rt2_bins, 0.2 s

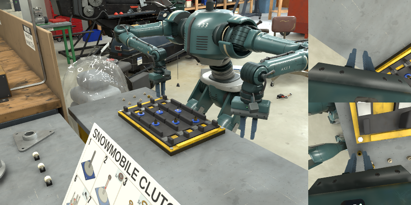R 273 -88 29, 0 1 -100, 100 9 0, 21. L 345 539 102, 1 0 -100, 51 -86 0, 21. Base. Camera 1019 1070 585, -48 -78 -40, -84 54 -5

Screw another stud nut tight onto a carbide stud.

0 128 129 122 128 128 127 207 128 128 128 128 128 128 207 128 128 128
